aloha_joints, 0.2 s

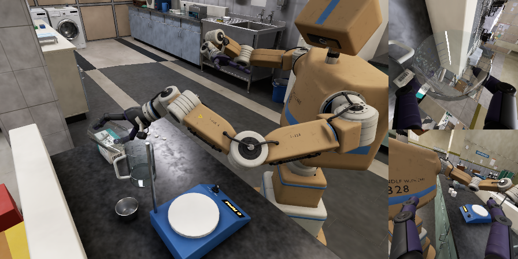R joints 80 32 -46 78 -84 62 117, 348 -88 338, -49 87 -7, 84 49 23, 126, tips 0 -74 146, 0 74 147. L joints 77 22 -46 65 -38 -61 -78, 725 288 235, 86 18 -47, 37 41 83, 74, tips 0 46 145, 0 -45 146. Torso joints 482. Camera 373 859 659, 11 -83 -55, -99 -14 1
[1.339, 0.384, -0.809, 1.136, -0.669, -1.061, -1.370, 0.59, 0.000, 0.046, 0.145, 0.000, -0.045, 0.146, 1.399, 0.551, -0.798, 1.356, -1.458, 1.082, 2.034, 1.00, 0.000, -0.074, 0.146, 0.000, 0.074, 0.147, 0.482]

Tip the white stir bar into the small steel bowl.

[1.377, 0.349, -0.815, 0.962, -0.605, -1.079, -1.359, 0.47, 0.000, 0.015, 0.140, 0.000, -0.002, 0.135, 1.399, 0.551, -0.798, 1.356, -1.458, 1.082, 2.034, 1.00, 0.000, -0.074, 0.146, 0.000, 0.074, 0.147, 0.482]
